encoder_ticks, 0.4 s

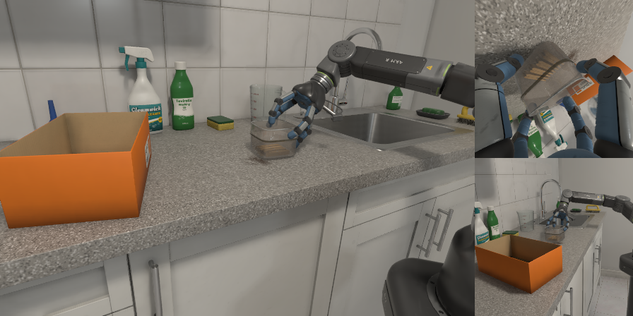R joints -68 -76 -82 86 143 -78 116, 385 -375 70, 55 44 -71, 56 44 70, 90, tips 0 -72 147, 58 0 148, 0 34 147, -58 0 148. Camera 279 386 262, 27 -90 -35, -96 -29 2
1280,1183,1112,3031,3679,1165,3366,90,0,-72,147,58,0,148,0,34,147,-58,0,148

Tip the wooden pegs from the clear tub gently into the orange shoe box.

1224,1234,1146,2994,3695,1147,3386,89,0,-72,147,43,0,147,0,34,147,-43,0,147
